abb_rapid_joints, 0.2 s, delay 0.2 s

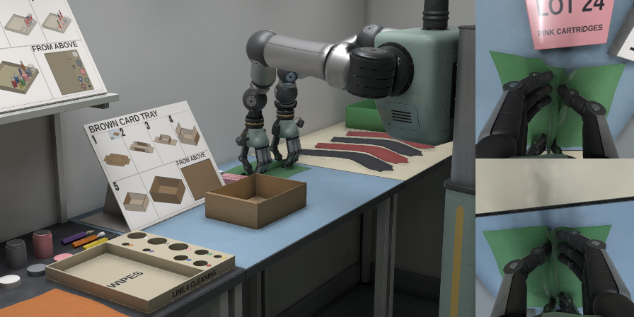R joints 97 4 -124 56 -63 22 -43, 661 -83 18, 3 0 -100, -99 -17 -3, 9, tips 0 -14 145, 23 12 146, 0 12 146, -23 12 146. L joints 99 5 -125 64 -62 21 -18, 638 80 18, 2 1 -100, 99 17 2, 7, tips 0 13 144, 23 -12 146, 0 -12 146, -23 -11 146. Torso joints 685. Base. Camera -1010 1658 646, 71 -65 -25, -68 -74 -1
T_ROB_R: MoveAbsJ [96.6,4.0,-123.9,56.4,-63.5,22.0,-43.4], vmax, fine, tool0;
T_ROB_R: g_MoveTo 8.8;
T_ROB_R: Set_thumb [0.0,-14.1,144.9];
T_ROB_R: Set_index [23.0,11.8,146.2];
T_ROB_R: Set_middle [0.0,12.4,146.4];
T_ROB_R: Set_ring [-23.0,11.9,146.4];
T_ROB_L: MoveAbsJ [98.8,5.5,-125.2,64.4,-61.7,20.8,-18.5], vmax, fine, tool0;
T_ROB_L: g_MoveTo 7.1;
T_ROB_L: Set_thumb [0.0,13.3,144.4];
T_ROB_L: Set_index [23.0,-11.7,145.9];
T_ROB_L: Set_middle [0.0,-11.5,146.1];
T_ROB_L: Set_ring [-23.0,-11.5,145.9];
Set_torso [685.5];
Set_base [0.0,0.0,0.0];

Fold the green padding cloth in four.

T_ROB_R: MoveAbsJ [96.7,5.6,-122.9,59.5,-61.8,18.4,-41.8], vmax, fine, tool0;
T_ROB_R: g_MoveTo 19.1;
T_ROB_R: Set_thumb [0.0,-18.3,144.3];
T_ROB_R: Set_index [23.0,19.4,146.3];
T_ROB_R: Set_middle [0.0,19.0,146.5];
T_ROB_R: Set_ring [-23.0,19.5,146.4];
T_ROB_L: MoveAbsJ [99.0,6.2,-124.9,66.7,-60.9,17.3,-17.0], vmax, fine, tool0;
T_ROB_L: g_MoveTo 21.3;
T_ROB_L: Set_thumb [0.0,18.2,145.0];
T_ROB_L: Set_index [23.0,-20.6,147.0];
T_ROB_L: Set_middle [0.0,-19.2,147.2];
T_ROB_L: Set_ring [-23.0,-20.4,146.9];
